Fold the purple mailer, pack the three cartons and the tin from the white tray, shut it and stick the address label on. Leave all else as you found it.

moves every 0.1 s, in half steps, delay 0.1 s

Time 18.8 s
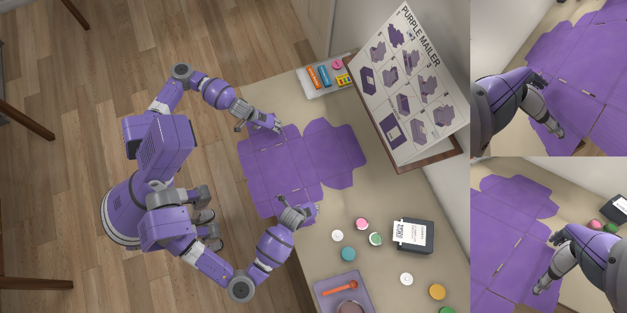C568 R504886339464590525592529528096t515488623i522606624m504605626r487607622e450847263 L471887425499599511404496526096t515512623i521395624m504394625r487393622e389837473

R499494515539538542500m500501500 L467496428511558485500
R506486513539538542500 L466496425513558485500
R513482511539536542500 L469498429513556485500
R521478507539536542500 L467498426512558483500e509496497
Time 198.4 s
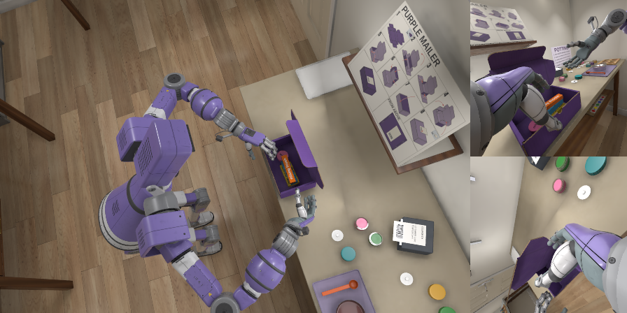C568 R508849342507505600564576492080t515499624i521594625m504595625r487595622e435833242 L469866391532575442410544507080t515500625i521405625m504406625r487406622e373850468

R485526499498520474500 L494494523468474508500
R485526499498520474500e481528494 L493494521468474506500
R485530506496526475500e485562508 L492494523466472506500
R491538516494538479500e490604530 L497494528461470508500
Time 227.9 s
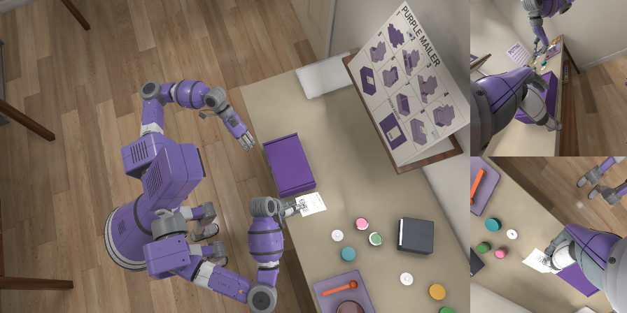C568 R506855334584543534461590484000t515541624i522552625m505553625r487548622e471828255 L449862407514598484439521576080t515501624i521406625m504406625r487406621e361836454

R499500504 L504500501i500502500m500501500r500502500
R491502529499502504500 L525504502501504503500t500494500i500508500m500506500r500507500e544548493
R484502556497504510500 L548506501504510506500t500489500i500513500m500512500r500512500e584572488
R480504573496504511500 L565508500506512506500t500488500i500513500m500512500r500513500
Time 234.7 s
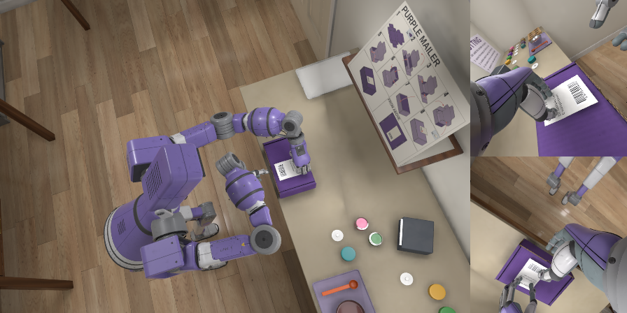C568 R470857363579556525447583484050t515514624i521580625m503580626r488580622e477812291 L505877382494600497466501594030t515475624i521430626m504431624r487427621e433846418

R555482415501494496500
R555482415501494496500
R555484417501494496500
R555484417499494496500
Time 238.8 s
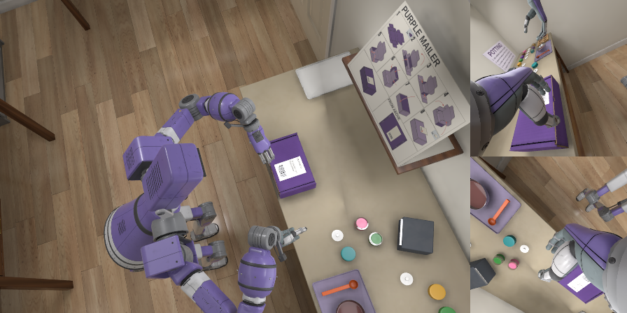C568 R503845308580547537457588480050t515514624i521580625m503580626r488580622e455816231 L464864396506599489448512584060t515491624i521416625m504416625r487415621e390851447

L426496554492484493500e367452534
L437496545493486496500e380428526
L445496539493488496500e386392520
L465496524497492497500e422398512
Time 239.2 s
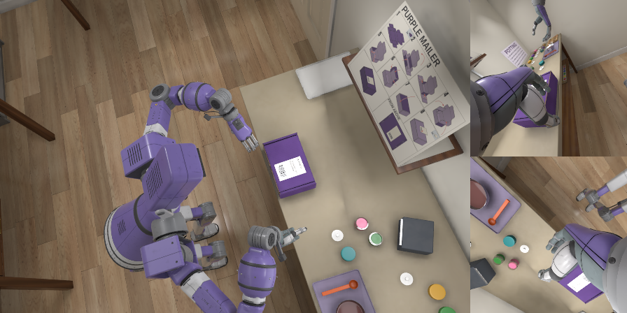C568 R503845308580547537457588480050t515514624i521580625m503580626r488580622e455816231 L450863406513598484439520577060t515491624i521416625m504416625r487415621e362835454

L487498508e476456503
L499500502500500500500
hold
L499502502
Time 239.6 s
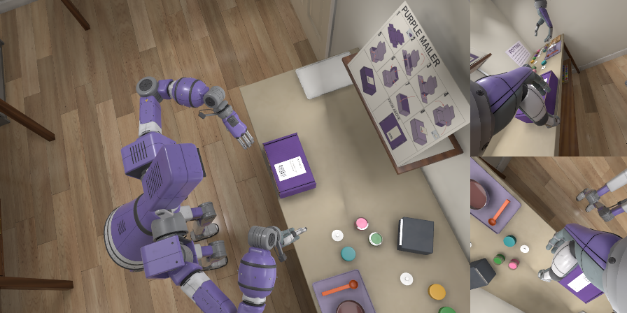C568 R503845308580547537457588480050t515514624i521580625m503580626r488580622e455816231 L448862407513598484439521576060t515491624i521416625m504416625r487415621e359829454

hold
hold
hold
hold
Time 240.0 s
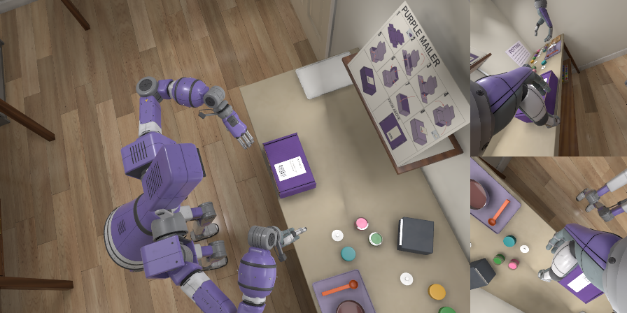C568 R503845308580547537457588480050t515514624i521580625m503580626r488580622e455816231 L448862407513598484439521576060t515491624i521416625m504416625r487415621e359829454

hold
hold
hold
hold
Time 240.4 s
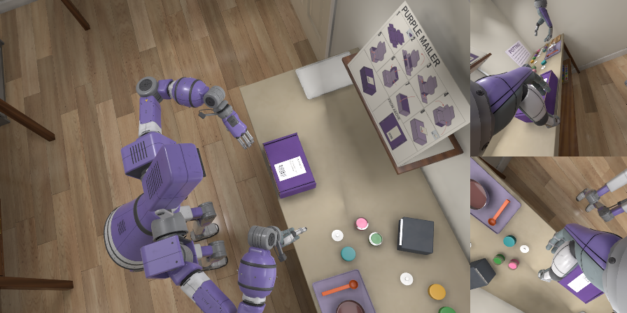C568 R503845308580547537457588480050t515514624i521580625m503580626r488580622e455816231 L448862407513598484438521576060t515491624i521416625m504416625r487415621e359829454

done
